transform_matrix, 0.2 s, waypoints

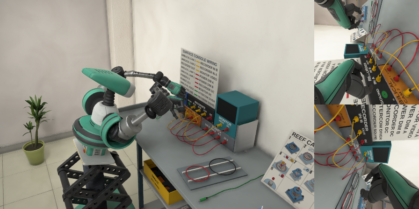R 462 -220 199, -12 -72 -68, 97 -22 5, 12, tips 15 27 124, 15 66 125, 7 43 74, -10 40 66, -21 39 59. L 626 3 195, 74 -5 -67, 1 100 -6, 13, tips 15 -27 124, 15 -67 125, 6 -43 74, -10 -41 66, -21 -39 59. Base. Camera -300 -1408 948, 41 80 -43, 89 -46 0
right matrix: 0.188 0.974 -0.125 0.462 0.660 -0.219 -0.719 -0.220 -0.728 0.053 -0.684 0.199; gripper: 0.012; thumb: 0.015 0.027 0.124; index: 0.015 0.066 0.125; middle: 0.007 0.043 0.074; ring: -0.010 0.040 0.066; little: -0.021 0.039 0.059
left matrix: -0.673 0.009 0.739 0.626 -0.037 0.998 -0.047 0.003 -0.738 -0.059 -0.672 0.195; gripper: 0.013; thumb: 0.015 -0.027 0.124; index: 0.015 -0.067 0.125; middle: 0.006 -0.043 0.074; ring: -0.010 -0.041 0.066; little: -0.021 -0.039 0.059
base: 0.000 0.000 0.000

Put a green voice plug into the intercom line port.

right matrix: 0.187 0.974 -0.124 0.462 0.661 -0.218 -0.718 -0.221 -0.727 0.052 -0.684 0.199
left matrix: -0.673 0.009 0.739 0.626 -0.036 0.998 -0.046 0.002 -0.738 -0.058 -0.672 0.195; thumb: 0.015 -0.027 0.125; middle: 0.006 -0.044 0.074; ring: -0.010 -0.040 0.066; little: -0.021 -0.040 0.058
base: 0.001 -0.010 -0.002
